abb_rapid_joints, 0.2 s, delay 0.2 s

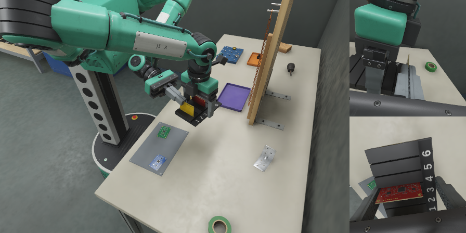R joints -46 140 40 107 117 -65 -19, 561 -268 165, 1 0 -100, 91 -42 1, 90. L joints 113 -20 -114 100 -154 78 127, 510 -295 204, 88 -43 -22, -42 -90 8, 0. Torso joints 559. Camera 692 -783 645, -28 65 -70, 94 34 -6
T_ROB_R: MoveAbsJ [-46.4,139.6,39.5,107.5,116.9,-64.7,-18.6], vmax, fine, tool0;
T_ROB_R: g_MoveTo 89.6;
T_ROB_L: MoveAbsJ [112.8,-20.4,-114.3,100.4,-153.9,78.4,127.3], vmax, fine, tool0;
T_ROB_L: g_MoveTo 0.4;
Set_torso [558.6];

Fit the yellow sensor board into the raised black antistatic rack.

T_ROB_R: MoveAbsJ [-46.4,139.6,39.6,107.4,117.0,-64.9,-18.8], vmax, fine, tool0;
T_ROB_R: g_MoveTo 78.0;
T_ROB_L: MoveAbsJ [113.2,-21.0,-114.5,99.8,-152.7,78.1,125.2], vmax, fine, tool0;
T_ROB_L: g_MoveTo 0.0;
